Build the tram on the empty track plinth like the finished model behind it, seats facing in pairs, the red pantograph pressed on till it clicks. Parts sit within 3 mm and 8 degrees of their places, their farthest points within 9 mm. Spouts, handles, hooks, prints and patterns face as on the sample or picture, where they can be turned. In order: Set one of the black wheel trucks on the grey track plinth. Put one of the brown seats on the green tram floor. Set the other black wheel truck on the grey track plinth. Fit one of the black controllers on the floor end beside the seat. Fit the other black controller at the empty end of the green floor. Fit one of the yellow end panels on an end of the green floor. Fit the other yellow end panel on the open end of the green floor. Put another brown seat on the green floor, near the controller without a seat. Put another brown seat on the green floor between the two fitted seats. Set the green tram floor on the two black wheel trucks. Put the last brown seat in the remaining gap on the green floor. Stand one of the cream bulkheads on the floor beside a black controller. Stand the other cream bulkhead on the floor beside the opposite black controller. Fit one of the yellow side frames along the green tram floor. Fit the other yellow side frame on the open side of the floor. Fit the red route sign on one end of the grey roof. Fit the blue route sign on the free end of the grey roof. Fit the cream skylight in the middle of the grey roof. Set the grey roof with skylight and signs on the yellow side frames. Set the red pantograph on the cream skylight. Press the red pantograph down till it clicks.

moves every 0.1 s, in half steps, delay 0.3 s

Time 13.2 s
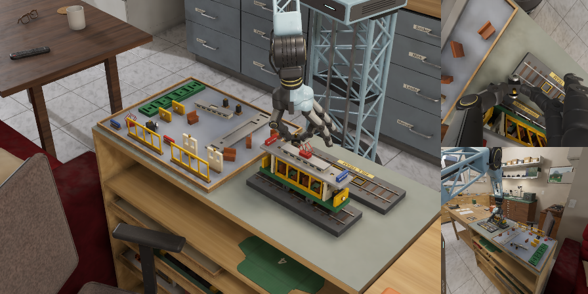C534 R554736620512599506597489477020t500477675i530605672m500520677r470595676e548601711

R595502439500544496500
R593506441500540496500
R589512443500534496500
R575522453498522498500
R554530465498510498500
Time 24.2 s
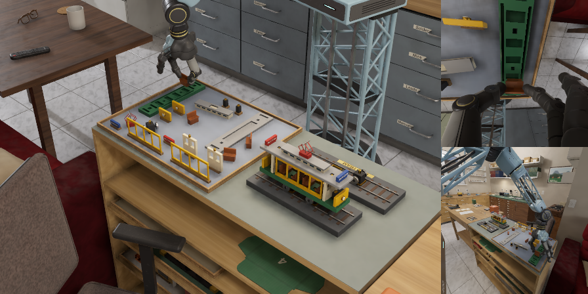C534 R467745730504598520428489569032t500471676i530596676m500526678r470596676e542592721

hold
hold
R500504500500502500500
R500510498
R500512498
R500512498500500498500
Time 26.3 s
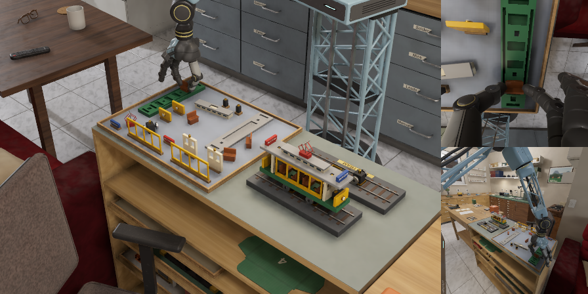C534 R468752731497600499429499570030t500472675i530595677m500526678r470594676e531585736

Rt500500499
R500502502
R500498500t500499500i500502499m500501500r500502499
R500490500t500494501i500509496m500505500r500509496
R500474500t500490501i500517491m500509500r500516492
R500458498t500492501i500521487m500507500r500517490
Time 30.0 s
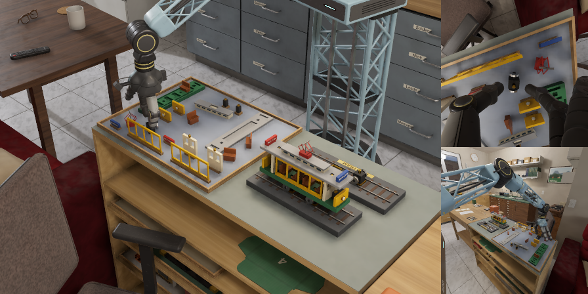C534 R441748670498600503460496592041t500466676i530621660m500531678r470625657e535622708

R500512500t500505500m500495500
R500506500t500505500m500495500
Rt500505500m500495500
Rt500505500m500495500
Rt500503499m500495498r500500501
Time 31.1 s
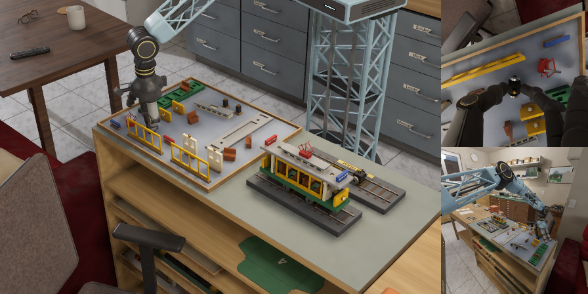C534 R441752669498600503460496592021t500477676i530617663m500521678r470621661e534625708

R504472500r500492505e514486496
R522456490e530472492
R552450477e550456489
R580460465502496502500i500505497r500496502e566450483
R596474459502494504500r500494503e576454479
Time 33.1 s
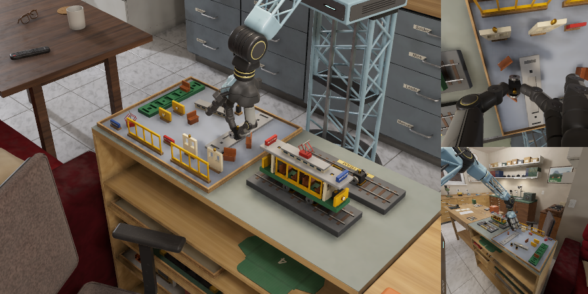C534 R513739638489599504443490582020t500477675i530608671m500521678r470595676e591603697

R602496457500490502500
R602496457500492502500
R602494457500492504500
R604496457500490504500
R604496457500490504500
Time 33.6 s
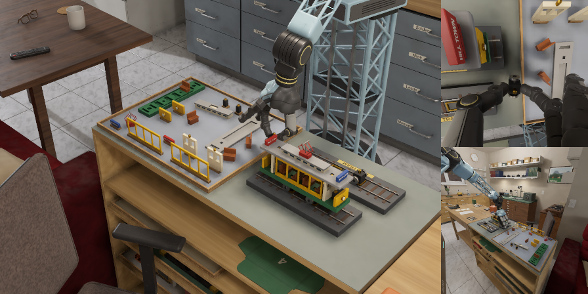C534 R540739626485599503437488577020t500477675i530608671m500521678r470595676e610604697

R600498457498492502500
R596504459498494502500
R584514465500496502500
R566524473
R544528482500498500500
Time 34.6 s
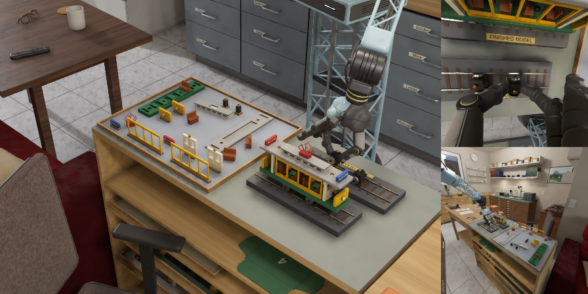C534 R581743608480598501430485570020t500477675i530608671m500521678r470595676e634614697

hold
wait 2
R502502500
R502504500498500500500
R502506500
R500506500
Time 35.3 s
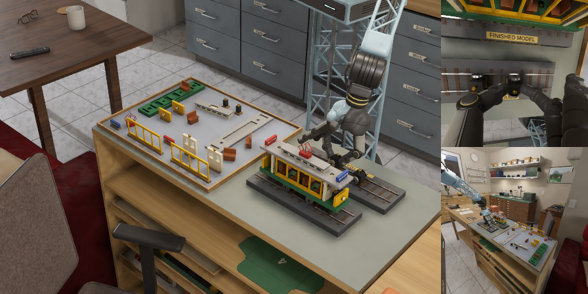C534 R581745608481598501430486570020t500477675i530608671m500521678r470595676e634615697

R502508502500500498500
R504508502500500496500e498504498
R504506502500500490500
R498506500502500482500
R492508498502500478500
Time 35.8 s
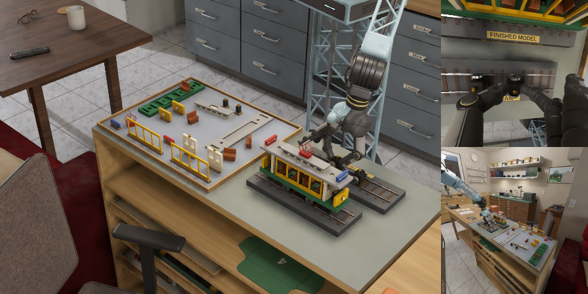C534 R581747608481598500430486570020t500477675i530608671m500521678r470595676e634616697

R488510498502500476500
R494508500502500482500
R496502500500500490500
hold
R502502500500500498500
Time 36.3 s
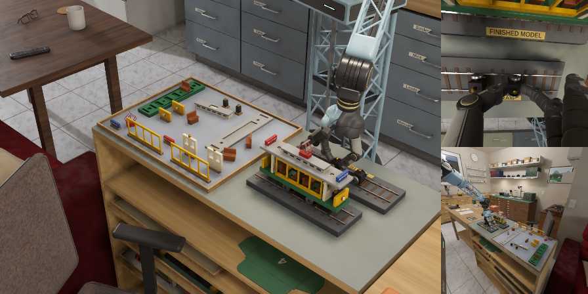C534 R581749608495600501429495570020t500478675i530608671m500521678r470595676e623615694

hold
hold
R500500500t500507498m500487496
Rt500501500m500499500
Rt500499500m500501500
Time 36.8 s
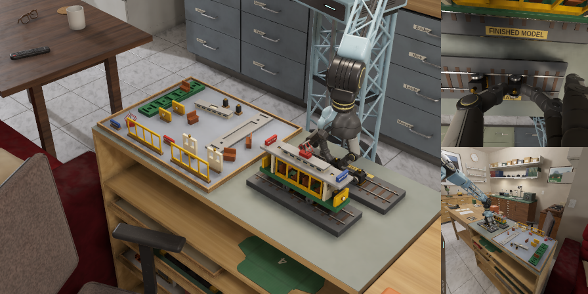C534 R580749608499600502428498570020t500478675i530608671m500521678r470595676e620614694

hold
Rt500499500
R500498502t500499500m500500499
R500494502t500495500m500504500
R500488500t500492500i500508494m500507500r500514492
R498472500i500507495r500518489
R496452506t500496500i500512490m500503500r500519488
R482434524t500499500r500516488
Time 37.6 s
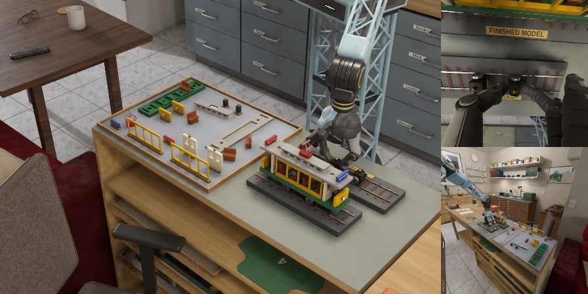C534 R580748608499600502428498570026t500474676i530608671m500524678r470595676e620614694

R464430546i500507494
R443444567i500505496r500507494
R433464583502500502500e484438534
R427484591i500506495e480448528
R427494591r500502499e474456524
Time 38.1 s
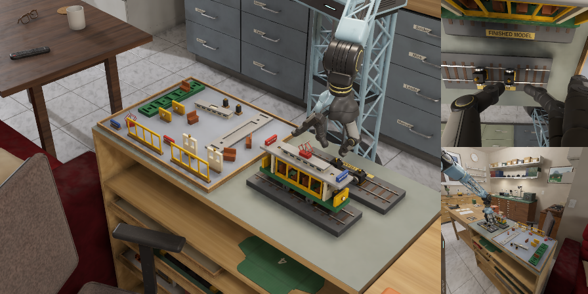C534 R577736612499600501428499570038t500468676i530615665m500530678r470620660e619604699

R425502591i500505496
R427506591502500502500i500505496
R427508591i500505496
R429510591502500502500i500504496
R427510591
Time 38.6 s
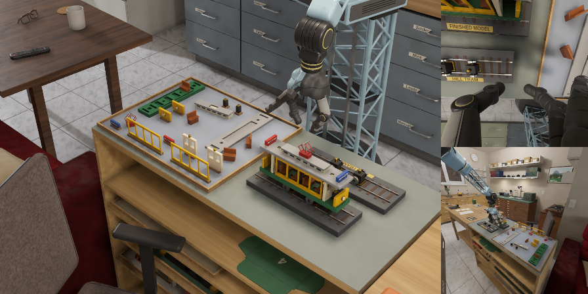C534 R559732635499600502428498570038t500468676i530619662m500530678r470625657e612589706

R427510591502500502500i500503497
R427510591i500505496
R427510591502500502500
R427508591i500502498e454486514
R427508589502500502500e452488513
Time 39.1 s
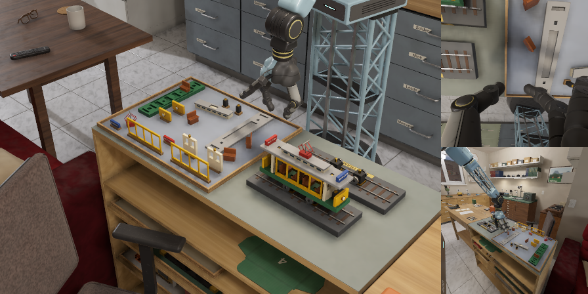C534 R543734656498600502428497570038t500468676i530621660m500530678r470625657e600582712

R429514587
R433520583
R445526571
R457528554
R476530532
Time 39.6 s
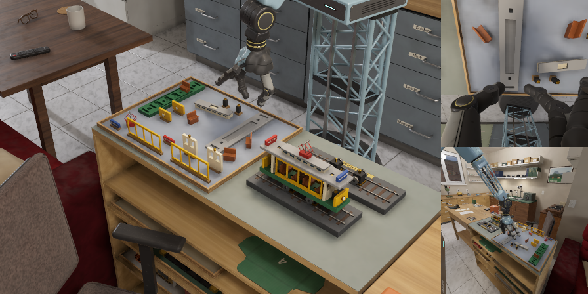C534 R524737679496600503428495570038t500468676i530625657m500530678r470625657e586577716

R486526516
R496520508
R500512502
hold
R500500500
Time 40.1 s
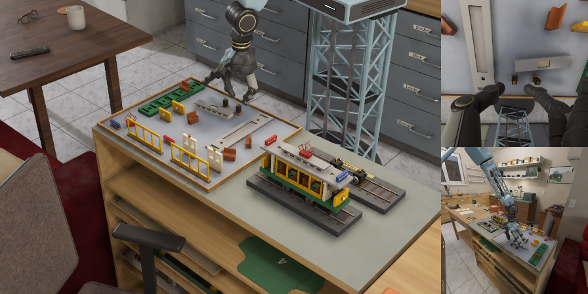C534 R513745694496600503428495570038t500468676i530624657m500530678r470625657e574579717

hold
hold
R498508500500500502500t500504500m500497500
R498518500t500505500m500495500
R500524500t500505500
R498524500t500505500m500495500
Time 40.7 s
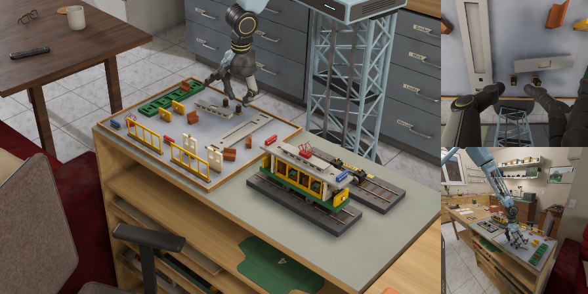C534 R513746694496600503428495570038t500468676i530624657m500530678r470625657e573580716

R498520500t500505500m500495500
R500514500t500505500m500495500
Rt500505500m500495500
Rt500505500m500495500
R500500500t500505500m500495500
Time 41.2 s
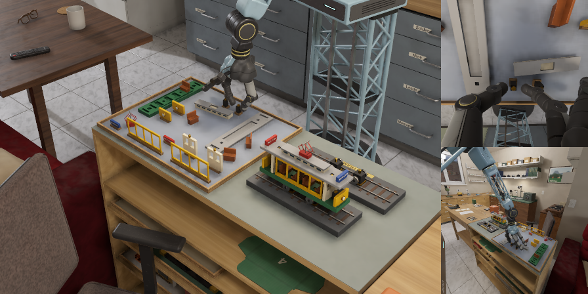C534 R513751694495600504428494570024t500475676i530624657m500523678r470625657e571583714

Rt500505500m500495500
Rt500505500m500495500
Rt500502499m500496498
Rt500507497i500495504m500488495r500496504
Rt500512495i500493506m500481491r500493506
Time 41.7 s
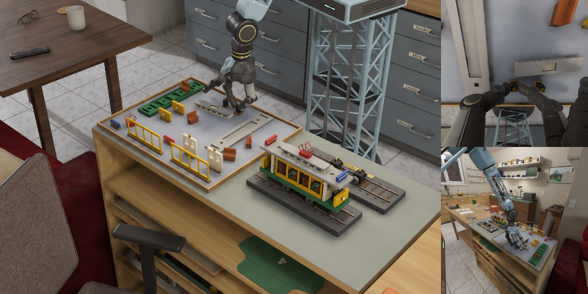C534 R513752694495600504428494570011t500482676i530624657m500516678r470625657e571584714

Rt500514494i500492506m500479490r500493506
Rt500514494i500492506r500492506
Ri500492506m500479491r500492506
Ri500492505r500492506
R500496500i500492505r500492505
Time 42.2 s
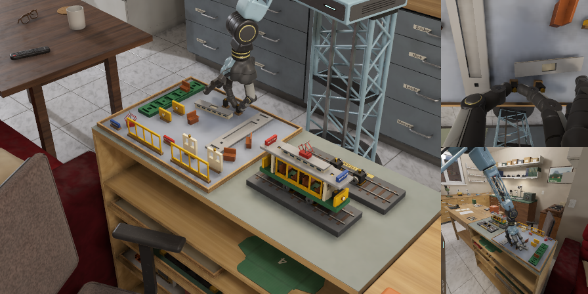C534 R513752694495600504428494570007t500483676i530619661m500514677r470620661e571584714

R500480500i500492505r500492505
R496460504i500492505
R482444522500500502500i500492505r500494503
R464440544500500504500i500493503
R445454565500502508500r500495502
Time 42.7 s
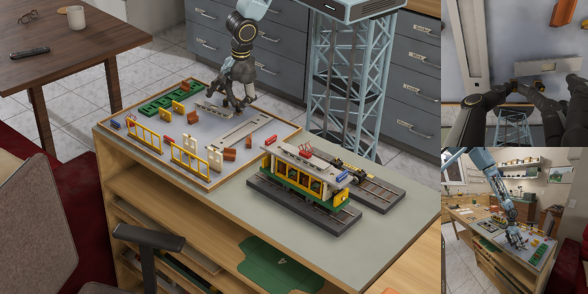C534 R513752694495600504428494570007t500484675i530607670m500514678r470608670e571583714

R433470579500500514500i500497501r500495502
R429486585500500516500i500498501r500495502
R429492585500500516500
R429498585500500516500
R429500583500500516500
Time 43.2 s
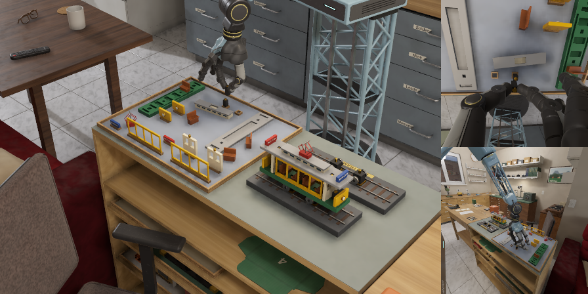C534 R503739706489599503429490570007t500484675i530596675m500514678r470598675e570574723

R431504581500500514500
R435510575500500514500
R449522561500500510500
R464532546500500506500
R480532526
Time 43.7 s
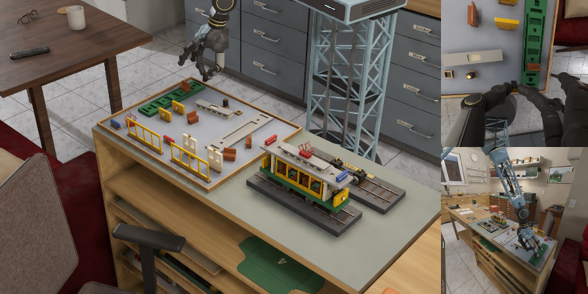C534 R485738727476597502431481570007t500484675i530595676m500514678r470595676e557570733

R490526512
R498516502
R500510500
hold
R500502502
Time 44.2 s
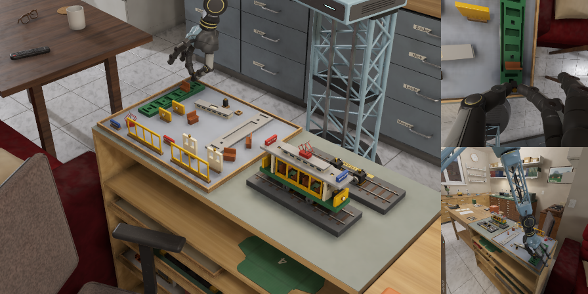C534 R476745738472596502432478570007t500484675i530595676m500514678r470595676e542573740

hold
hold
hold
R502504498
R502508498500500502500
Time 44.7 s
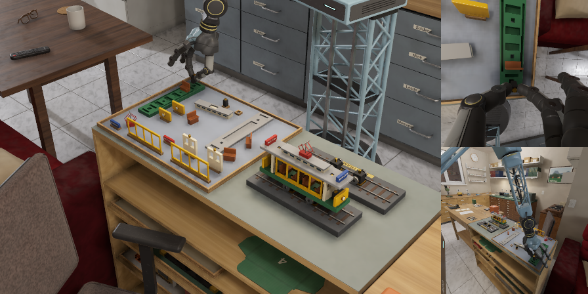C534 R476746738472596503432478570007t500484675i530595676m500514678r470595676e541574740

R500510500
R500510500
R502508502500500496500
R504508500500500490500
R498506500500500480500
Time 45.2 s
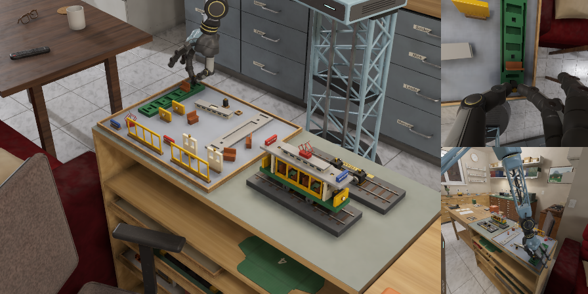C534 R476748738471596503432477570007t500484675i530595676m500514678r470595676e540575740

R490506500500500470500
R486506502500500470500
R488510500500500478500
R492510500500500482500
R492510500500500486500
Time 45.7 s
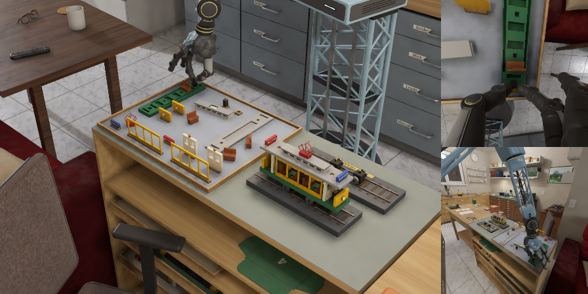C534 R476750738483599503430486570007t500484675i530595676m500514678r470595676e536577740

hold
hold
hold
Rt500507497m500488495
Rt500501500m500499500
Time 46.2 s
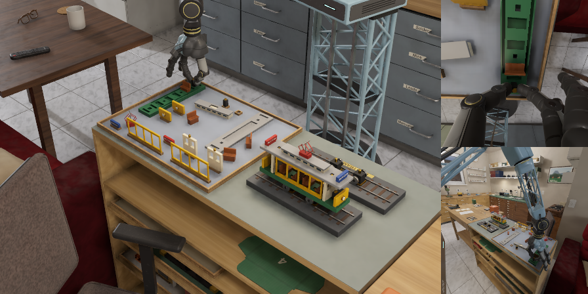C534 R474751738498600503428496570007t500484675i530595676m500514677r470595676e531581741

R500502500t500499500m500501500
hold
Rt500499500
Rt500499500m500501500
R500496500t500495500m500504500
R500490500t500490500i500515492m500509500r500514493
R500474500t500488500i500517491m500511500r500520489
R502458498i500516490m500509500r500519488
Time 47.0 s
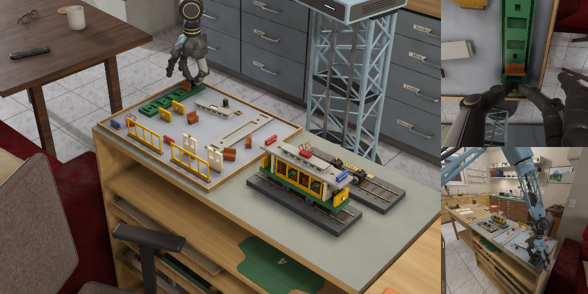C534 R474751738498600503428496570011t500482676i530595676m500516678r470595676e531581741

R516444482i500516489r500515489
R532442464i500513490r500511492
R551458443502500500500i500509493m500501500r500507494
R563482427i500503497
R569506421502500502500i500504496r500502498
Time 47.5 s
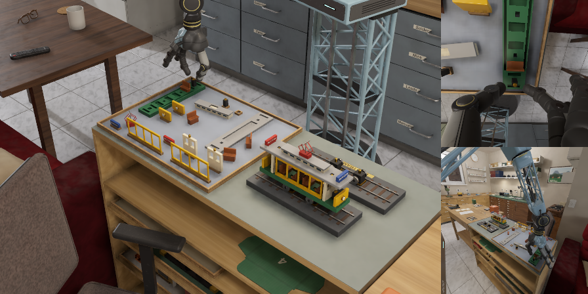C534 R475744737497600502428496570035t500470676i530615665m500528678r470617663e537576742

R569516421i500503497r500503497
R567518425i500504496r500503497
R561518431r500505496
R551520443502500502500
R538522456
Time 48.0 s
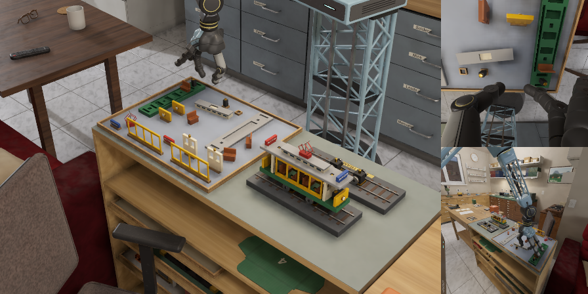C534 R490739719496600503429495570037t500469676i530622660m500529678r470621660e553573732

R524520472
R510518486
R504512494r500502498
R504510498
Re498504498
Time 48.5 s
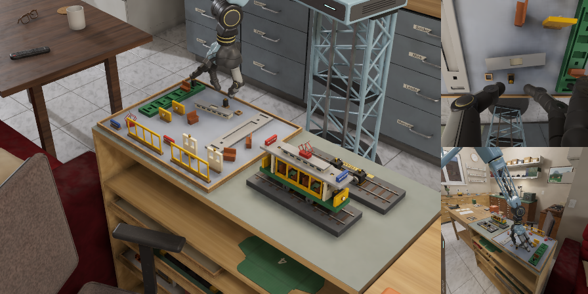C534 R502745705495600505429493570037t500469676i530622660m500529678r470623658e562577723

hold
hold
hold
R498508500498500500500t500503500i500503497m500497500r500502498
R498516500t500505500m500495500
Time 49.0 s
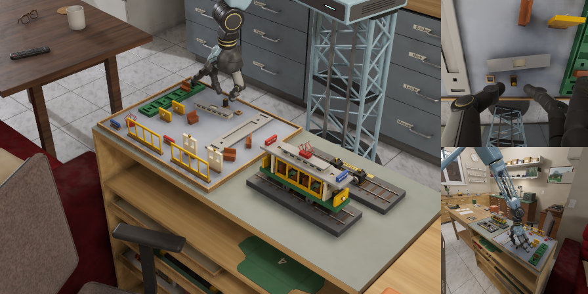C534 R503747704495600504429494570037t500469676i530622660m500529678r470623659e561579722

R498522502498500498500
R498520500t500505500m500495500
R498516500t500504500m500495500
R500512500t500504500m500495500
Rt500504500m500495500
Rt500504500m500495500
